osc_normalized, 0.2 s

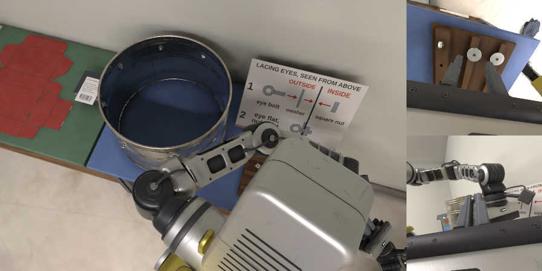R 401 -206 216, 10 86 50, 99 -12 0, 6. L 463 -101 75, 1 0 -100, -92 -39 0, 42. Base. Camera -7 46 1117, 32 25 -91, 64 -77 1

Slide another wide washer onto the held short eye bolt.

[0.000, 0.000, 0.000, 0.000, 0.000, 0.000, 1.00, -0.005, 0.004, -0.064, 0.000, 0.000, 0.000, 0.24, 0.000, 0.000, 0.000]
